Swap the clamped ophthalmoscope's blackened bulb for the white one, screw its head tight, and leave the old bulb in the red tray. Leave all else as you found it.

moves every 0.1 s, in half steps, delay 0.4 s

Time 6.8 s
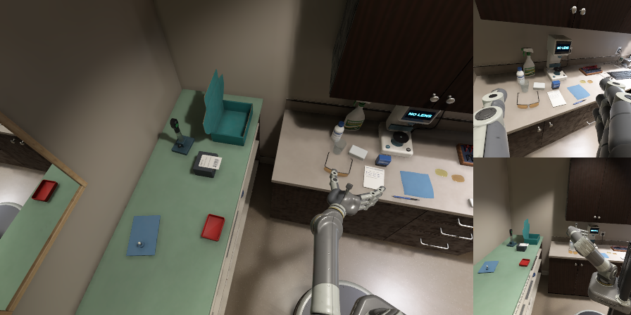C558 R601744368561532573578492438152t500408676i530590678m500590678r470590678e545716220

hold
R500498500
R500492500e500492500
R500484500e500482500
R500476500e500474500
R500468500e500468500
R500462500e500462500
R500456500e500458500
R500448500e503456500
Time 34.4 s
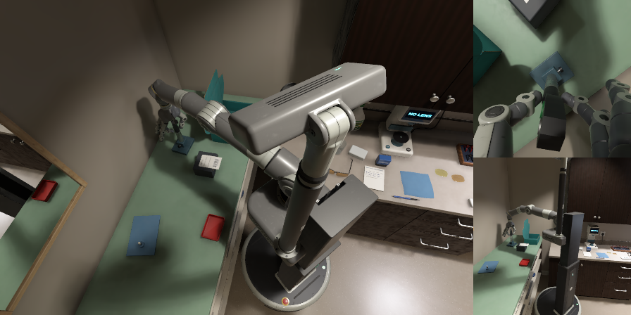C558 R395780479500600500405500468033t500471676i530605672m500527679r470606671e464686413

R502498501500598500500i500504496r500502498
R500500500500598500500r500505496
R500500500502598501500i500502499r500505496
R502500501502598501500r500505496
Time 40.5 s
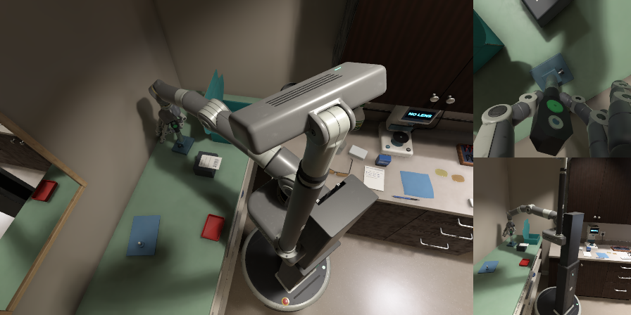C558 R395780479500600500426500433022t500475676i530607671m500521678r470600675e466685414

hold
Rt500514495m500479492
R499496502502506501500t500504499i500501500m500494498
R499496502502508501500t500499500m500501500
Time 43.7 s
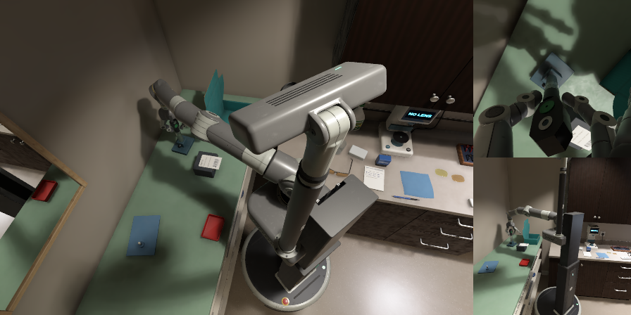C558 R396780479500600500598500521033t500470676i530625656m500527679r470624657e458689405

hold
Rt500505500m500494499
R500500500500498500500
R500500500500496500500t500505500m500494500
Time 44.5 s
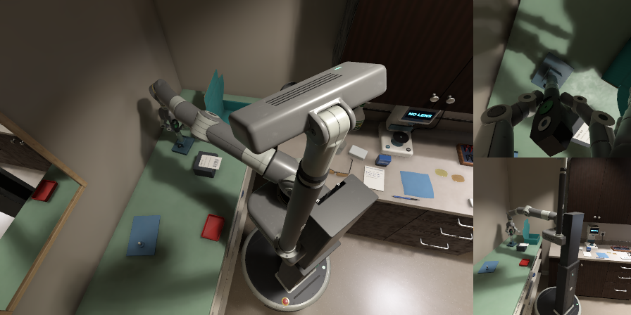C558 R396780479500600500598500518027t500474676i530625656m500524678r470624657e458689405

R500498500500470500500i500492506r500492506
R502498501500450500500t500519493i500492506m500471487r500492506
R502498501500426500500i500492506r500492506
R502496501500408500500i500492505r500492505
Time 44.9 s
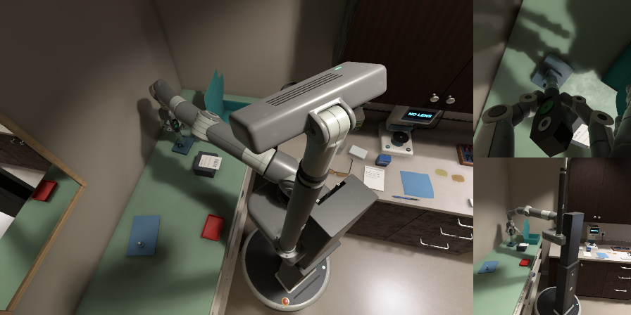C558 R396780479500600500597500525023t500475675i530620661m500522677r470620661e458690406

R501496503500400500500i500492505r500492505
R501496503500398500500i500492505r500492505
R501496503500398500500i500492505r500492505
R501496503500400500500i500492504r500492504
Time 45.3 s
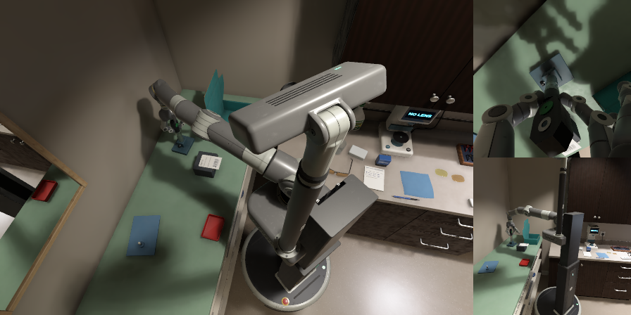C558 R396780479500600500577500564022t500476675i530612667m500521677r470612667e459689407

R501496503500400500500i500493503r500495503
R501496503500400500500
R501496503500400500500i500496502r500497501
R499496502500400500500m500472488r500499500
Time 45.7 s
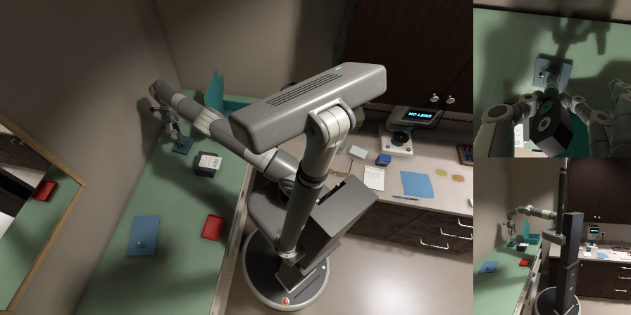C558 R395780479500600500510500600022t500475675i530602673m500521677r470602673e461688409

R499496502500398500500
R501496503500398500500r500498501
R501496503499400502500
R499496502499400502500
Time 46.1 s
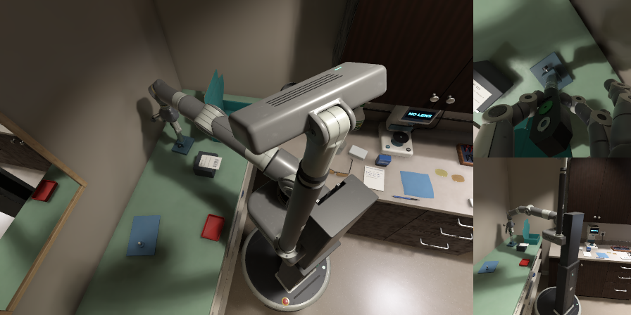C558 R395780479500600500438500578022t500475675i530596676m500521677r470597676e462687411

R498496503502400501500
R498496503502400501500
R499496502500398500500e503500502
R498496503500398500500
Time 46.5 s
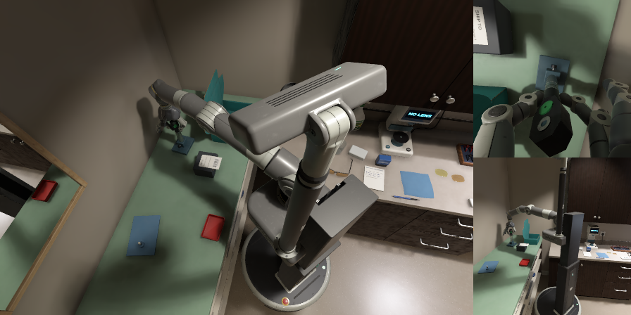C558 R395780479500600499401500512022t500475675i530594676m500521677r470596676e464686413

R499496502502406501500
R501500498500424500500
R500498500500446500500
R499498502500474500500
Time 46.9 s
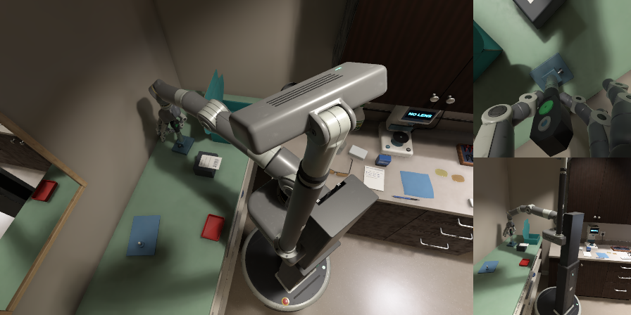C558 R395779479500600500427500431022t500475675i530594676m500521677r470595676e465685414

hold
hold
R500492500
R500484500
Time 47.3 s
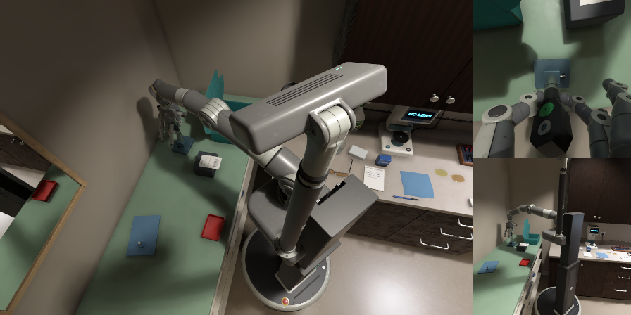C558 R395779479500600500462500407022t500475675i530594676m500521677r470595676e466684415

R500468500
R501454498
R501446498500502500500
R499446493
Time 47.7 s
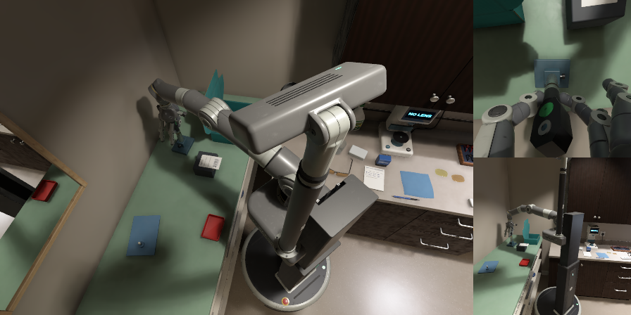C558 R395778479500600500462500408022t500475675i530594676m500521677r470595676e466684415

R498460467502506501500
R495482438502512501500
R493514414501516503500
R492544404503518504500
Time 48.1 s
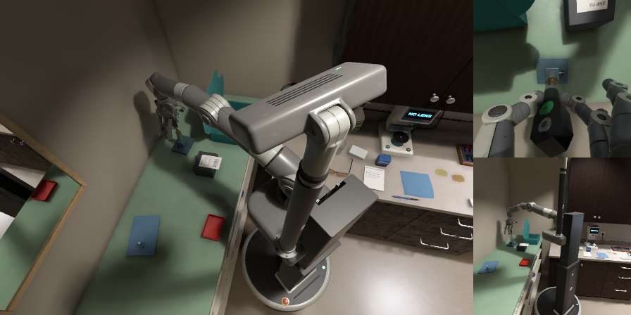C558 R395767478500600500461500408022t500475675i530594676m500521677r470595676e467677414

R493558402503518504500
R493558402503516504500
R494558408503516504500e479484447
R495564415501516503500
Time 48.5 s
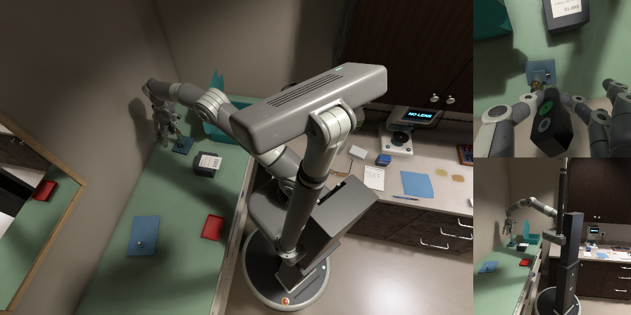C558 R394768464498600502452500412022t500475675i530594677m500521677r470595677e467665407

R494572428501514503500
R496582445501512503500
R498586462501508503500
R499586477501506503500
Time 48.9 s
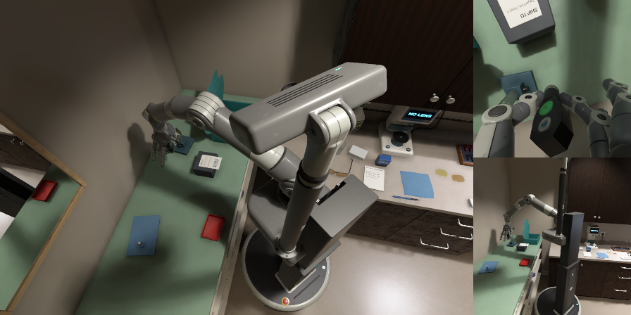C558 R391783441496600504440501420022t500475675i530594677m500521677r470595677e462658393

R501582487
R500574496499502502500
R500550500
R502526501
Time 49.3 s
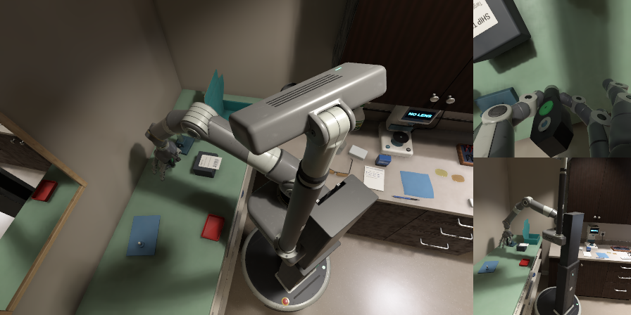C558 R390800433495600505434501424022t500475675i530594677m500521677r470595677e458664390

R500510500502500501500
R500504500
R500502500
hold
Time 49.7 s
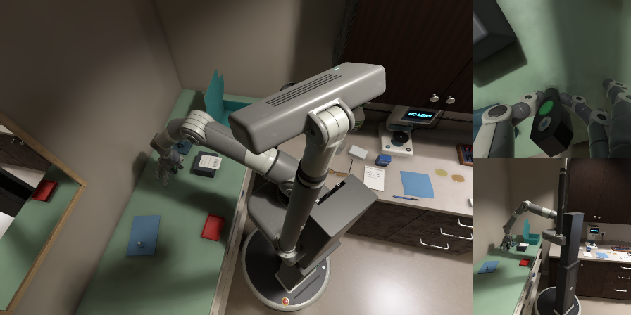C558 R390814432494600505433500426022t500475675i530594677m500521677r470595677e454674392

hold
R503502499500498500500t500510497m500485495
R500500500t500499500m500499500
R500500500500498500500t500498500m500501500
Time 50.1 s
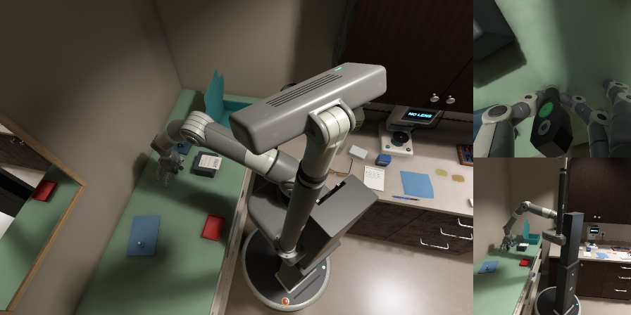C558 R390815432494600506433500426022t500475675i530594677m500521677r470595677e454675391

R500498500t500497500m500502500
R502496501t500497500m500503500
R502492501t500492500i500509496m500509500r500508496
R500488500t500486500i500517491m500515500r500517491
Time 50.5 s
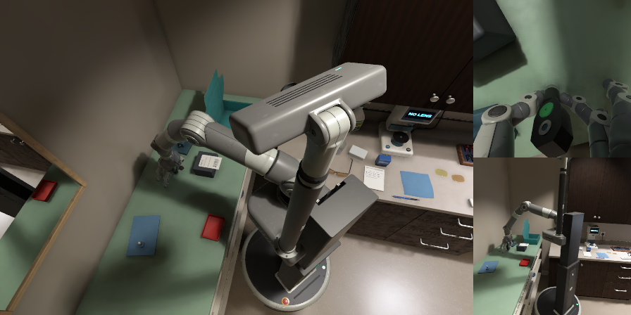C558 R390814432494600506434500425025t500474676i530594677m500522678r470595677e454675392

R500484500i500517490r500517490
R501480498i500516489r500516490
R500474500i500515489r500512491
R500464500i500512491r500512491
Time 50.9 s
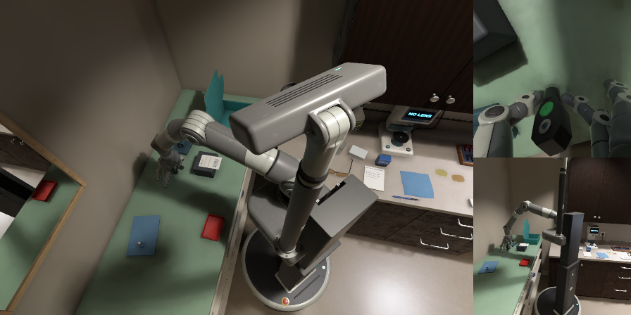C558 R390813432494600506434500425041t500467676i530602673m500531678r470602673e454674392

R502456501r500508493
R500458500i500503497
R500462500r500503497e506476490
R499444502e510464485
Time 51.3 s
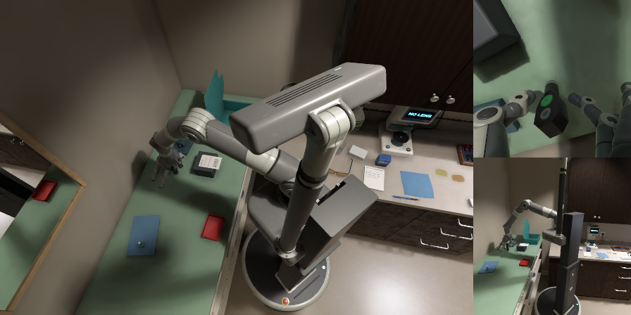C558 R390807431494600506434500425057t500459676i530621660m500539678r470620661e456669391

R501422503
R504408514501500503500r500504496
R510410531503500506500
R517432564508500514500
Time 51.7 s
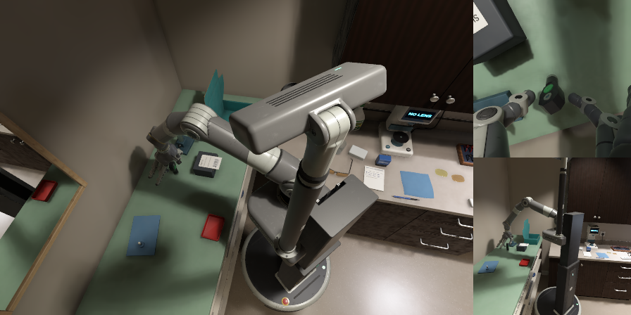C558 R390797432494600506434500425057t500458676i530624657m500539678r470622660e458662389

R524456593512502520500r500503497
R529472610514502524500
R529478612513500526500r500503497
R529482608513500526500
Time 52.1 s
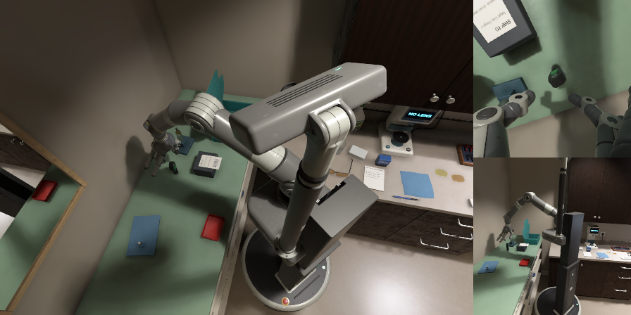C558 R392778439488599510434499425057t500458676i530624657m500539678r470622660e466649389

R526482601514502524500
R518486574511502517500r500503497
R512492545507500513500
R504498521
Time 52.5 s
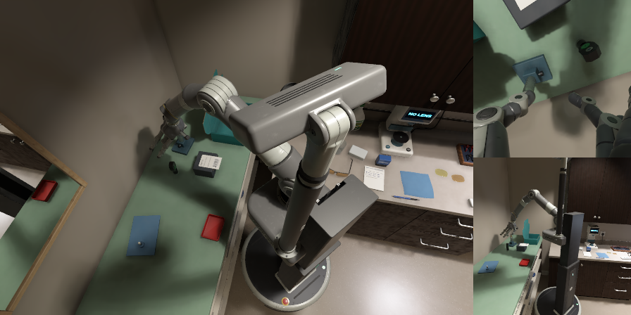C558 R398774460472594518434495425058t500458676i530624657m500539678r470621660e474645398

Rr500503497
R500500500
Rr500503497
R500500500t500504500m500496500r500506495
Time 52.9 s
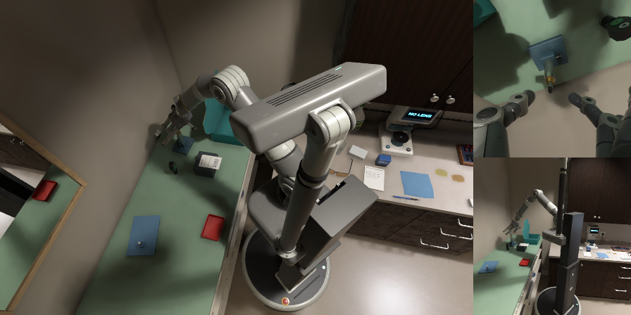C558 R401771475462589525434493425058t500458676i530624657m500539678r470620661e484644408

R496504503t500505500m500495500
R493512505m500495500
R487522507t500505500m500495500
R483528511t500505500m500495500
R483532511t500505500m500495500
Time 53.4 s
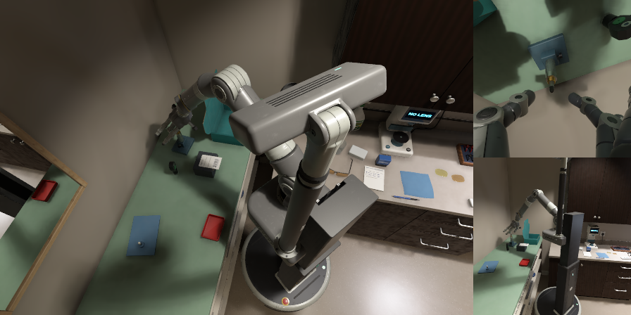C558 R401771475461589525434493425057t500459676i530624657m500539678r470619662e484644409

R485532510t500505500m500495500
R492526507t500505500m500495500
R496520503t500505500m500495500
R497512501t500505500m500495500
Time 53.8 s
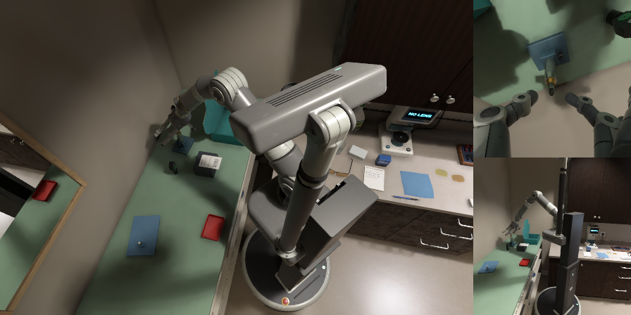C558 R399775477462589525434493425045t500464676i530624657m500532678r470624658e482648411

R500508500t500505500m500495500
Rt500505500m500495500
Rt500505500m500495500
Rt500505500m500495500
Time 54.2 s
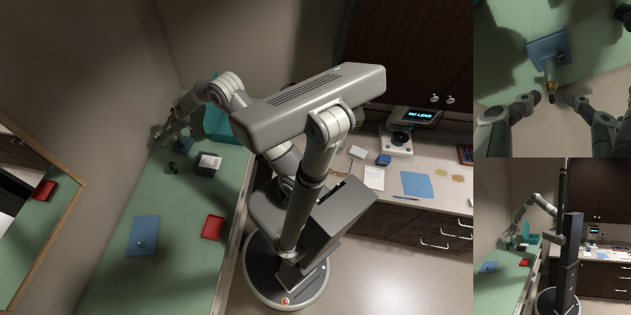C558 R397781478462589525434493425034t500470676i530624657m500527678r470624658e479654413

Rt500505500m500495500
Rt500505500m500495500
Rt500505500m500495500
Rt500505500m500495500
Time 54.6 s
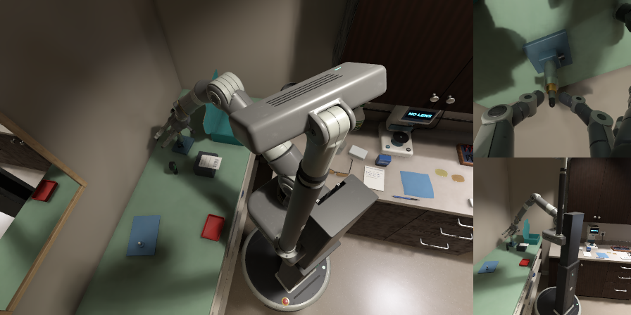C558 R396782478461589525434493425021t500476676i530624657m500520678r470624658e479654413

Rt500505500m500495500
Rt500502499m500496498
Rt500505497i500495504m500490495r500498502
Rt500509496i500493506m500483492r500494505
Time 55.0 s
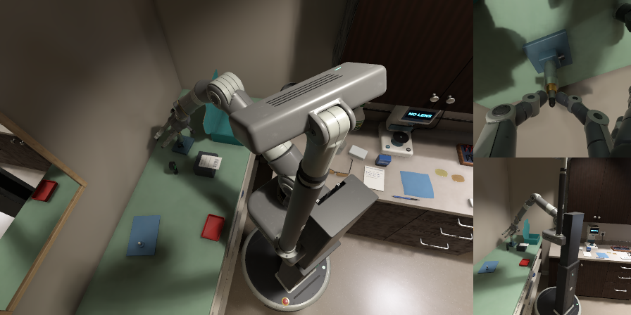C558 R396782478461589525434493425011t500481676i530624657m500515678r470624658e479654413

Rt500511495i500492506m500483492r500490508
R500498500i500492506r500491507
R500494500i500492506m500484493r500492506
R500486500i500492505r500492505
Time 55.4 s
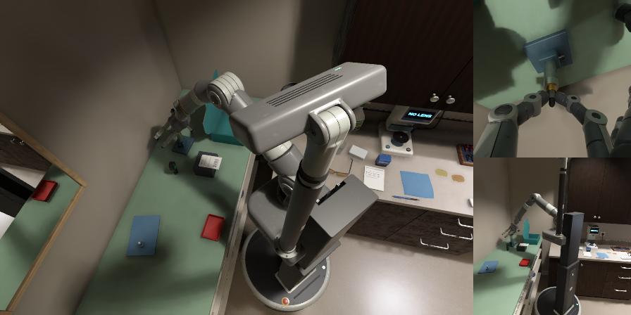C558 R396782478461589525434493425008t500482676i530624658m500514678r470624658e479654413

R500476500t500510496i500492505r500492505e499484486
R502464497i500492505r500492505e503478483
R506454485501496498500i500492505r500492505
R515456469500488496500i500492504r500492504
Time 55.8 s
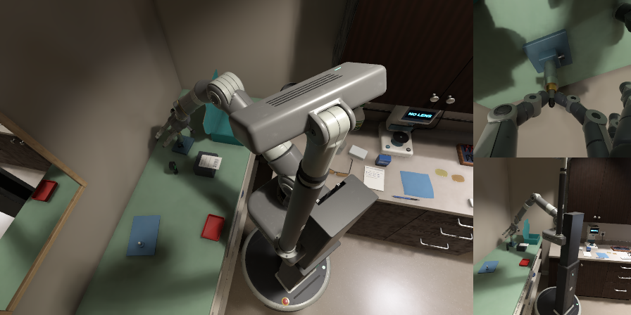C558 R396781478461589525434493425006t500483675i530613666m500513677r470613667e479654413

R528476440500478491500i500491504
R542502416500468488500
R546516400500462488500i500495503r500496502
R549518399497462489500
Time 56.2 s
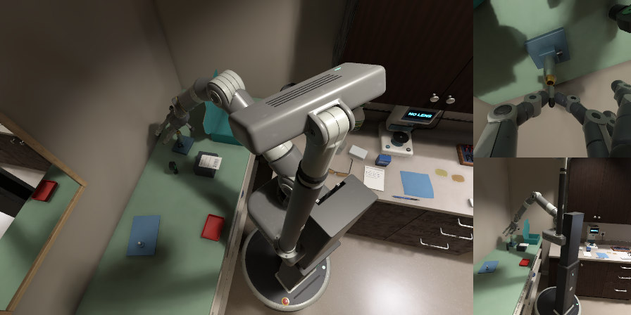C558 R397775477462589525435493424006t500483675i530604671m500513677r470604672e481649410

R549520399497462489500
R548520401499460490500
R549520399498460492500
R549520399495460493500
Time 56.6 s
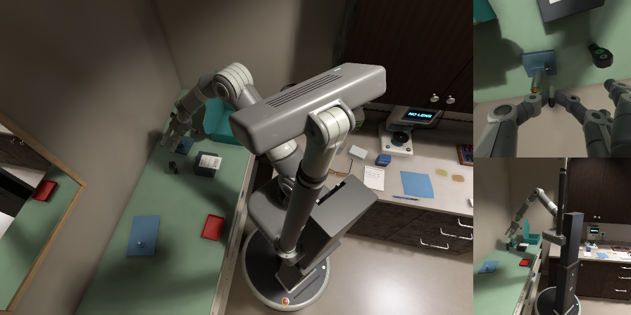C558 R405773460463591517453498412006t500483675i530596675m500513677r470598675e487640407

R549520399494460494500e522488505
R549520399496460495500e518490505
R547520398495460497500e519496511
R549520399495462497500e518500512
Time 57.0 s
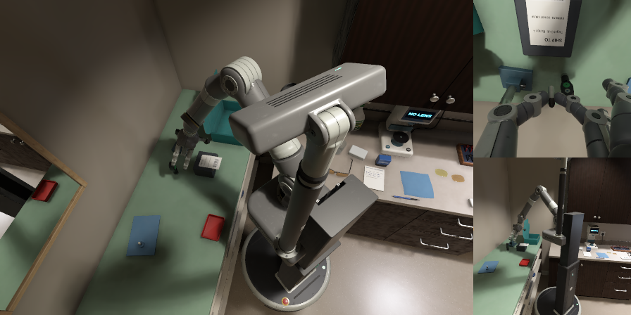C558 R416778434467594504485499401006t500483675i530594677m500513677r470595676e495634407

R548520401494462499500e515504515
R548520401495460502500
R549520399495460502500
R549520399494462503500
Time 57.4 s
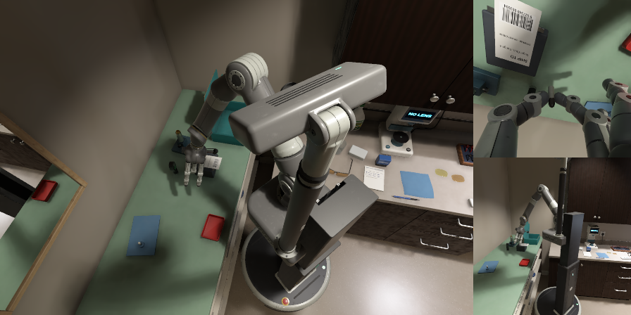C558 R426782414470595493512497401006t500483675i530594677m500513677r470595676e498632407

R549520399494462503500
R548520401493460505500
R546522400492462507500
R545528406492464507500
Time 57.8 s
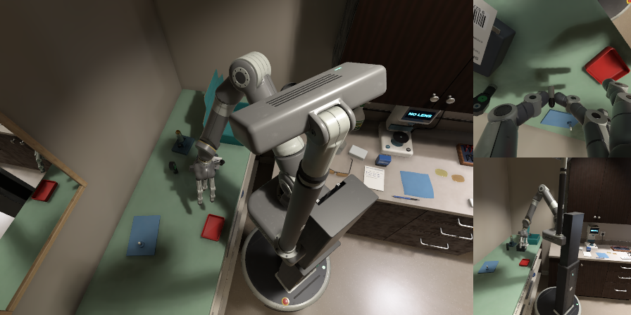C558 R436786391473595482541494409006t500483675i530594677m500513677r470595676e500633409

R539540421494470506500
R528548440495478504500
R517542466496488503500
R509530489
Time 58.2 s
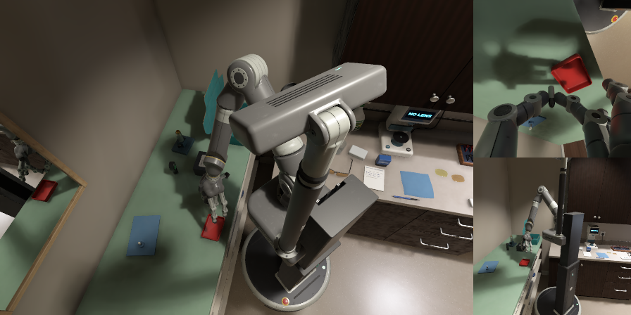C558 R447791366477592469568493427006t500483675i530594677m500513677r470595676e495639413

R503516499500498500500
hold
hold
hold
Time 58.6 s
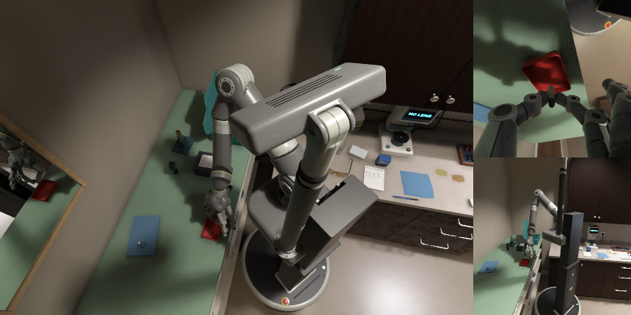C558 R452800355478590463578493438006t500483675i530594677m500513677r470595676e487646413

hold
hold
R499506497
R497514496
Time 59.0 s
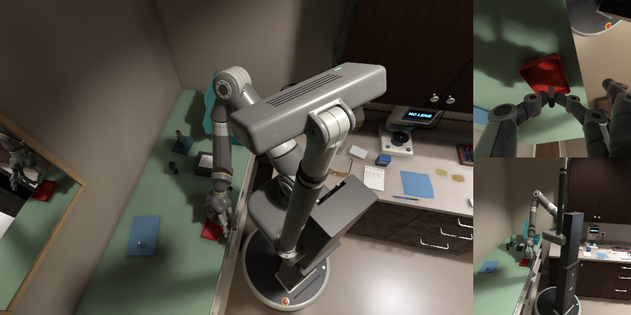C558 R453802355479590463579493438006t500483675i530594677m500513677r470595676e485648413

R495526493e479526504
R492534489e471536502
R494540490e465538497
R493538492
R497530494
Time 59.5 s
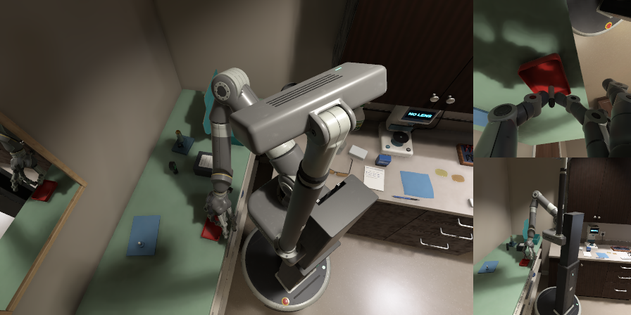C558 R452804354479590463578493438006t500483675i530594677m500513677r470595676e484649413

R498518499
R500510500
R500506500
hold
